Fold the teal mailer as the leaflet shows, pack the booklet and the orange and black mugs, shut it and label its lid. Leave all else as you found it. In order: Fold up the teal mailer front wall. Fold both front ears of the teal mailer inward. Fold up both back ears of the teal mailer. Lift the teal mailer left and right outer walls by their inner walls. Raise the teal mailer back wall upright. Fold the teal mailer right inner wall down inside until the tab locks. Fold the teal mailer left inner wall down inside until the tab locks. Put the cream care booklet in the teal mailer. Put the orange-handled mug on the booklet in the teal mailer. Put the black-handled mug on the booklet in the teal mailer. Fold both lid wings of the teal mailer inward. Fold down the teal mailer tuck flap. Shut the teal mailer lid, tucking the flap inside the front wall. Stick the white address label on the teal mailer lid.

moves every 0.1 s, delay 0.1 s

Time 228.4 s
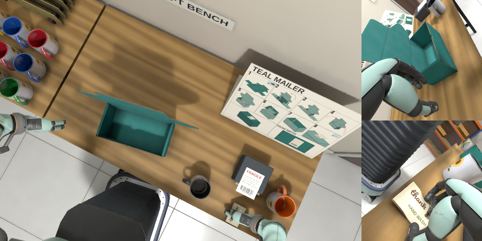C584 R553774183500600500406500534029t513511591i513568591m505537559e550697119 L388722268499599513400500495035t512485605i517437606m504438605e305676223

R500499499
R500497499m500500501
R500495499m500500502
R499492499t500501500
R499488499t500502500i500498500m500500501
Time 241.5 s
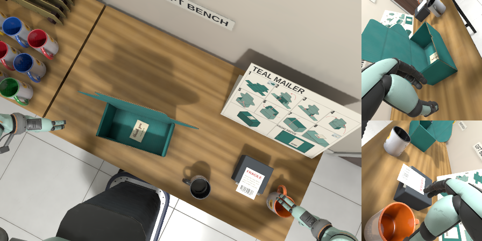C584 R593736195500600500431500573081t513485601i518594601m503595603e555690135 L388722268499599513400499495035t512485605i517437606m504438605e305677223

hold
R500511499
R501523498
R501529498
R501530498500500500500
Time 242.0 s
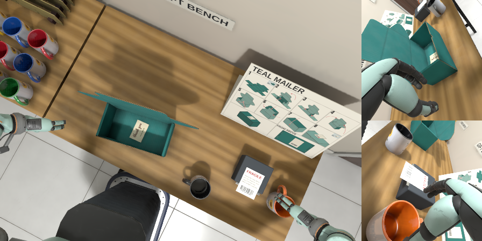C584 R593741195500600500431500573081t513485601i518594601m503595603e555693136 L388722268499599513400500495035t512485605i517437606m504438605e305677223

R500524498
R499515499
R499507499
hold
hold
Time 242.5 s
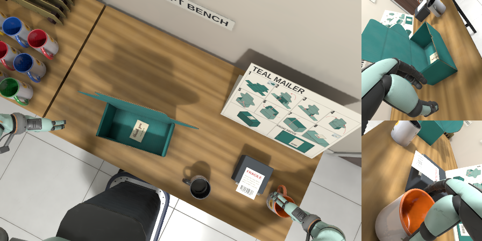C584 R594753195500600500431500573081t513485601i518594601m503595603e553699139 L388722268499599513400499495035t512485605i517437606m504438605e305677223

hold
Rt500506503i500496503m500494503
R499499499t500511504i500490505m500489503
R499500499t500512503i500488504m500488502
R499500499t500504501i500487502m500489501
R499501499i500498501m500499500
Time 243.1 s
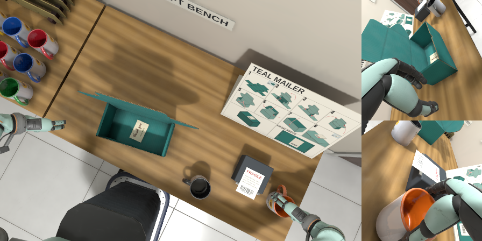C584 R594753195500600500431500573081t513491604i518589604m504586605e553699139 L388722268499599513400499495035t512485605i517437606m504438605e305677223

Rt500512503i499496502m500498501
Rt501525504i499491503m500495501
R499497499t501529503i499483504m500493501
R499486500t501529503i499477504m500489500
R498472500t501530503i499477504m500489499
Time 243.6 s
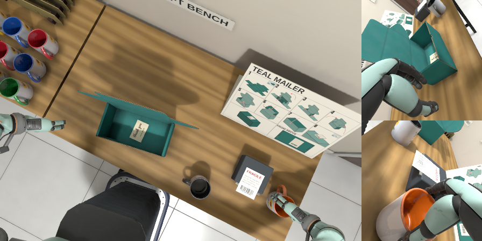C584 R594753195500600500431500573081t512493604i518589604m503583606e553699139 L388722268499599513400500495035t512485605i517437606m504438605e305677223

R497457500m501489499
R495447502m501489499
R491446510500502500500
R486452521500503500500
R482466533501505500500
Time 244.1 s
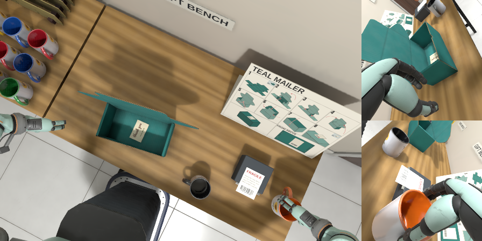C584 R593734196500600500432500573076t513495605i518585606m503583606e555688135 L388722268499599513400499495035t512485605i517437606m504438605e305677223

R479479542501507501500
R478485546500507501500
R477487547501507500500
R476487547501508500500
R475487547501508500500
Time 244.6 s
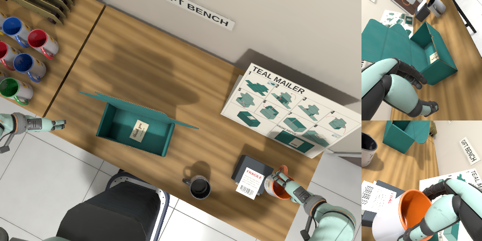C584 R581721220500600499441501581076t513495605i518585606m503583606e556686144 L388722268499599513400499495035t512485605i517437606m504438605e305677223

R471488544501508500500
R465490539501508500500
R457491529501508500500
R451493518501508500500
R447495507501508500500
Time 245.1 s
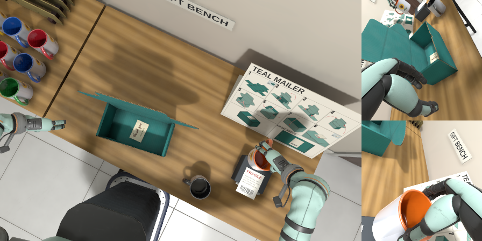C584 R564716242500600499454501589076t513495605i518585606m503583606e556687155 L388722268499599513400499495035t512485605i517437606m504438605e304677223

R445497500501508500500
R445498497501507500500
R446498497501507501500
R445499499500507501500
R445499501500507501500
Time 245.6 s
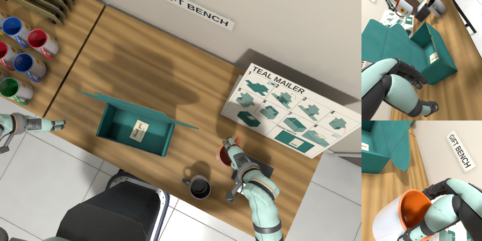C584 R535715244500600500468500595076t513495605i518585606m503583606e556684151 L388722268499599513400499495035t512485605i517437606m504438605e304677223

R446499504500507501500
R446499507500507501500t499527502i499482503
R446499510500507500500
R447499512501507500500
R448499513501507501500
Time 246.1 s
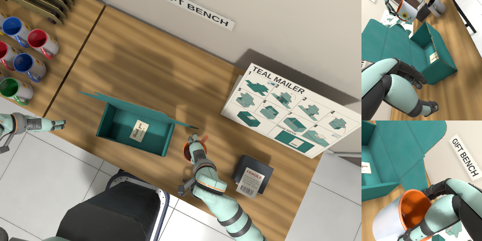C584 R508716246500600500480501598076t512495605i518585605m503583606e554686166 L388722268499599513400499495035t512485605i517437606m504438605e305677223

R448499513500508501500
R448499513500508501500e472506549
R449499513501507500500e467505547
R448499513500507500500
R448499513500507501500t502527502i498482503m502488500
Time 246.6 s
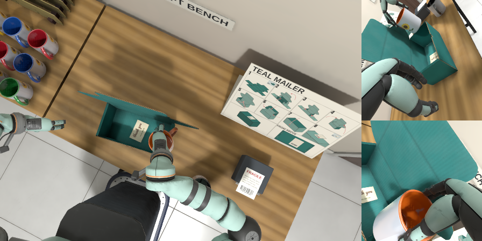C584 R477717255501600500496500600076t511495605i518586605m503583606e540689192 L388722268499599513400499495035t512485605i517437606m504438605e304677223

R449499513501507501500
R449499513501507500500
R450500516500506501500
R454500518500505501500
R463500519
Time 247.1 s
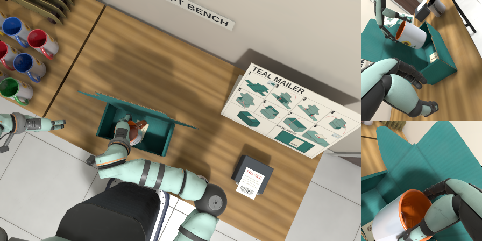C584 R448718264500600500509500600076t512496605i518586605m504583606e515685213 L388722268499599513400500495035t512485605i517437606m504438605e304676223

R474500518501501501500e469506511
R488499510e484506505
R498498502
hold
hold
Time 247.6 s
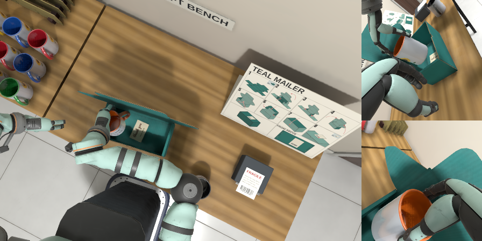C584 R436719271500600500512500599076t513496605i518586605m504583606e502686219 L388722268499599513400500495035t512485605i517437606m504438605e305677223

hold
hold
R502498499
R503497499
hold
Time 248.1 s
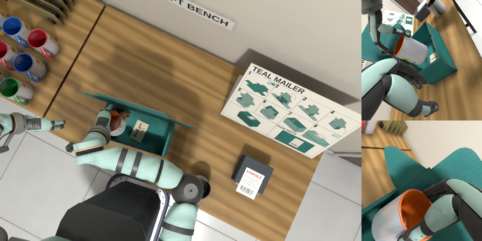C584 R436719271500600500512500599076t513496605i518586605m504583606e502686219 L388722268499599513400500495035t512485605i517437606m504438605e304677223

hold
hold
hold
R501510499
R501524499
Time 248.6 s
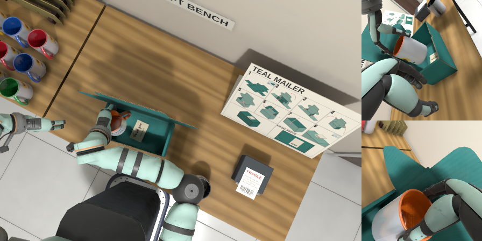C584 R436720271500600500512500599076t513496605i518586605m504583606e503686219 L388722268499599513400500495035t512485605i517437606m504438605e304677223

R501535499
R501542499
R500546498
R500543498
R501533498
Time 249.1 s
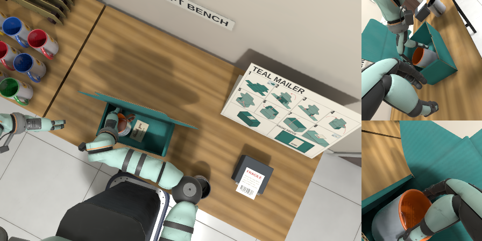C584 R436743272500600500512500599076t513496605i518586605m504583606e502699216 L388722268499599513400500495035t512485605i517437606m504438605e304677223

R501520498
R500511498
R501506498
R502506499
hold
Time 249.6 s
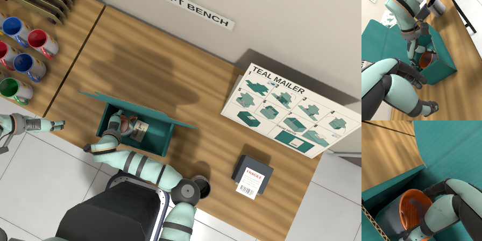C584 R436751271500600501511499599076t513496605i518586605m504583606e501705214 L388722268499599514400500495035t512485605i517437606m504438605e305677223

hold
R501499500500500500500
hold
hold
hold
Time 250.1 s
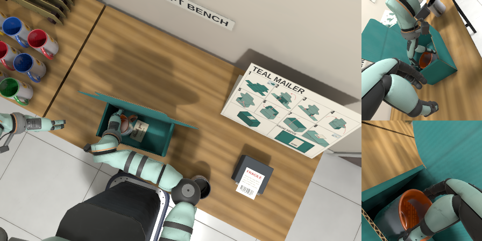C584 R436751272500600503511497599076t513496605i518586605m504583606e501705214 L388722268499599513400500495035t512485605i517437606m504438605e305677223

hold
R501497499500500500500
hold
R500498499
hold
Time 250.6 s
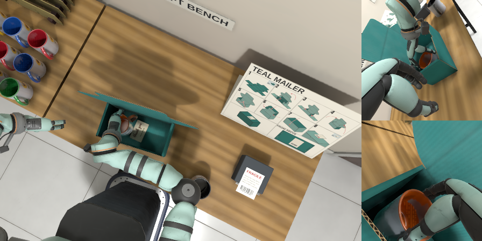C584 R436750272500600503511497599076t513496605i518586605m504583606e501705214 L388722268499599513400500495035t512485605i517437606m504438605e305677223

R501497498500500500500
hold
Rt501525502m501487500
hold
R501499499t501522502i498485502m500489500
R501502499499500500500t500509501i499494501m500496500
R501505498497501500500t499500500i500501500m500501500
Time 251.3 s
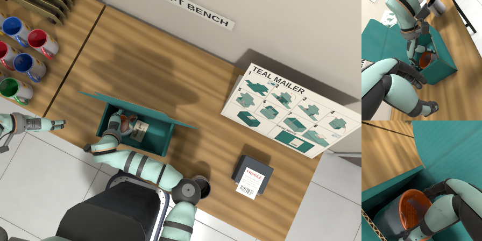C584 R436750272500600503511497599076t513496605i518585605m503583606e501705214 L388722268499599513400500495035t512485605i517437606m504438605e304677223

R501505498t500499500m501502500
Rt500499500i500502500m501502500
R501501499499500501500t500501500i500500499m500502500
Rt500499499i500502498m500505499
Rt500493496i500507495m500509497
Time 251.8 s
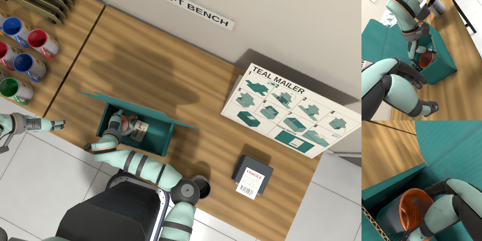C584 R436752271500600500512500599081t513490604i518589604m504585606e501705213 L388722268499599513400500495035t512485605i517437606m504438605e305677223

Ri500507496m500508497
Ri500504499
Rt500498499i500500501
hold
R501497499
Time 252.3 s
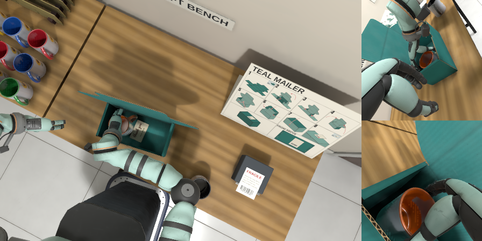C584 R436752271500600500512500599081t513484600i518596600m504594603e501705213 L388722268499599513400500495035t512485605i517437606m504438605e305677223

R501489499
R500479499
R500474499
R501474498
R501482498
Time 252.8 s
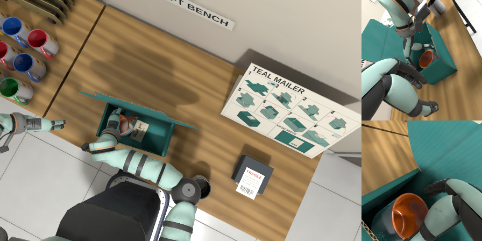C584 R436745272500600500512500599081t513484600i518594602m504594603e501702215 L388722268499599513400500495035t512485605i517437606m504438605e305677223

R500492499
hold
hold
hold
R501493498e498500498 L501493498501500500500e500497500
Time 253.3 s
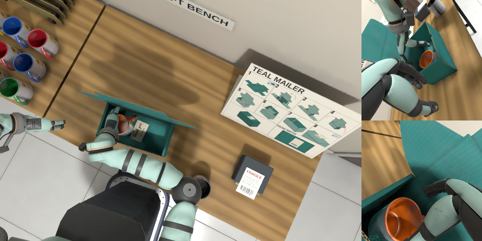C584 R436741272500600500512500599081t513484600i518594602m504594603e502700215 L388722268499599513400500495035t512485605i517437606m504438605e305677223

R501484498e495499493 L500485498e500491499
R500478498501500500500e491496489 L500477498e501485498
R500475498e489495487 L501475497e502483499
R500478498e488496487 L501477498e502484500
R501484499e487500487 L500483500e502487500
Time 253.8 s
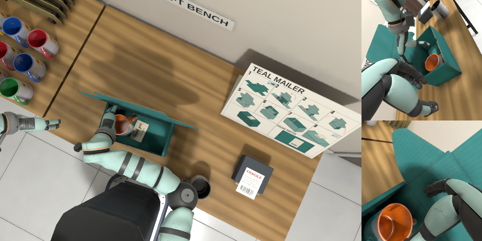C584 R436731271500600501512499599081t513484600i518594602m504594603e499699211 L388712268499599514400500495035t512485605i517437606m504438605e305670222

Re486510487 L501492500e502494501
R501499499499500500500e489514491
L501499500
hold
R501497499
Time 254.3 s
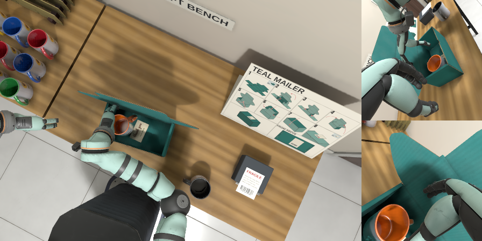C584 R436729271500600499512501599081t513484600i518594602m504594603e493702206 L388710268499599514400500495035t512485605i517437606m504438605e305666222

L501498498500500500500
R508498493501499500500
R518498484501496500500
R530499476500494500500
R540499469500493500500 L501497498
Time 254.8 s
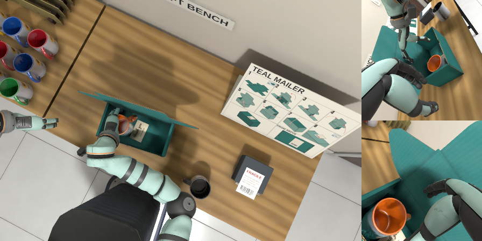C584 R441728267500600500508500600081t513484600i518594602m504594603e498704204 L388710268499599514400500495035t512485605i517437606m504438605e305666222

R545499465500492500500
R545499464499491500500
R544499465499491499500
R544499465500491499500
R545499465500491500500
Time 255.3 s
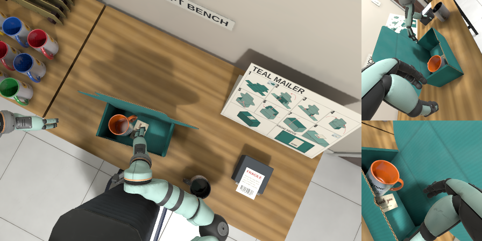C584 R465729249500600501492499600081t513484600i518594602m504594603e523708186 L388709268499599514400500495035t512485605i517437606m504438605e305666222

R545500465499492500500
R545500464499492500500
R545499465499491500500
R545499465500491499500
R545500465500491499500
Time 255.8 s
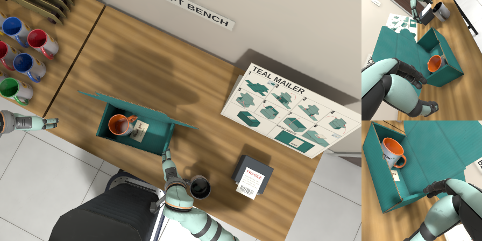C584 R490729230500600501476499597081t513484600i518594602m504594603e544701158 L388709268499599514400500495035t512485605i517437606m504438605e305666222

R543504465499492500500
R543508466499492500500e510466445 L500499499
R537512471500493500500
R529514478500495500500
R518511486500497499500
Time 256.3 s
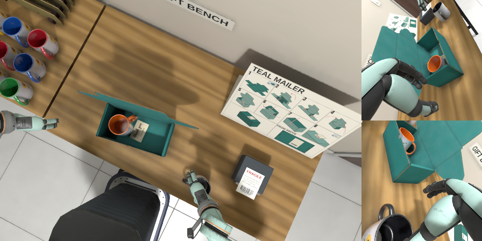C584 R511734213499600501462499592081t513484600i518594602m504594603e552683127 L388709268499599514400500495035t512485605i517437606m504438605e305667222

R507504494
hold
hold
hold
hold
hold
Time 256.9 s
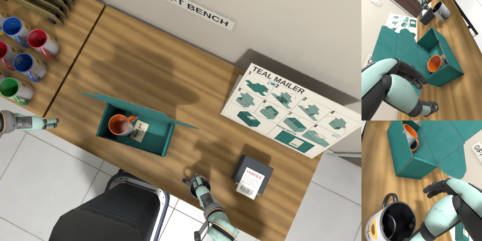C584 R515736211500600501460499592081t513484600i518594602m504594603e552680123 L388709268499599514400500495035t512485605i517437606m504438605e305667222

R499499499
hold
R499499499
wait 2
R500511498
R501524498
R501529498
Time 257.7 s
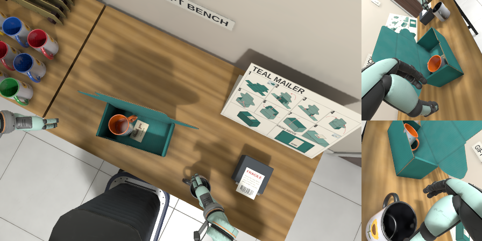C584 R515738211500600501460500592081t513484600i518594602m504594603e552682123 L388709268499599514400500495035t512485605i517437606m504438605e305667222

R501529498500500500500
R500524498
R499516499
R499508499
hold
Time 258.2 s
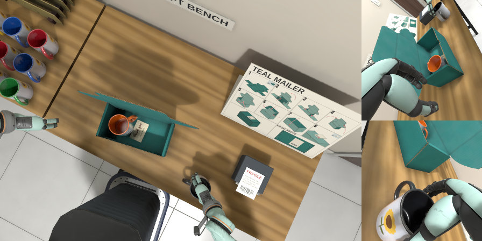C584 R515753210500600501460499592081t513484600i518594602m504594603e548692122 L388709268499599514400500495035t512485605i517437606m504438605e305667222

hold
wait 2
Rt500502501i500497501m500497501
R500499499t500507504i500492504m500492503
R500500499t500510504i500489503m500488502
R500501499t500511503i500489502m500489501
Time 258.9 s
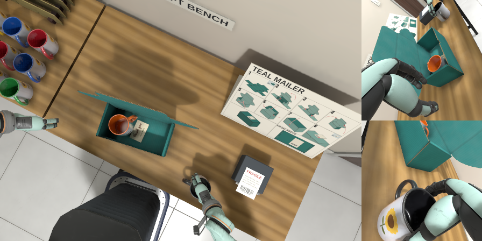C584 R515753210500600501460500592081t513487602i518591603m504590605e548693122 L388709268499599514400500495035t512485605i517437606m504438605e305667222

Rt500506501i500503498m500489500
R500500499t500506502i499494502m500499501
Rt500516503i499487503m500496501
R500497499t500526503i499478504m500492501
R499486500i499481502
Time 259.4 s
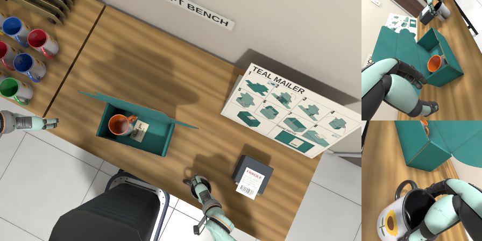C584 R515754210500600501460500592079t513492604i518584605m504584605e548693122 L388709268499599514400500495035t512485605i517437606m504438605e305667222

R499472500t501530502i499478500m500487499e506485501
R498458500e509474502
R495449501t501529502e511465505
R490447507e509471514
R485453515500499501500e508482522
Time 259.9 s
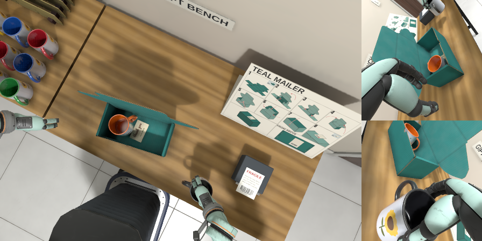C584 R514735211501600501460500592075t513495604i518582605m503583605e552682123 L388709268499599514400500495035t512485605i517437606m504438605e305666222

R478465526500498501500e505502538
R473477535500498500500
R470484539500498500500
R468487540500498500500
R467490539501497500500
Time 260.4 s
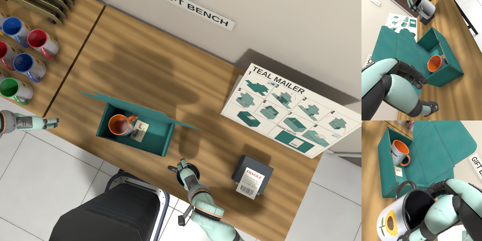C584 R500721228500600499458501591075t513495604i518582605m503583605e553684145 L388710268499599514400499495035t512485605i517437606m504438605e305667222

R467492539
R467493539501498501500t499528502
R466495539501497501500e474512549
R466497538e471511545
R466498536501499500500
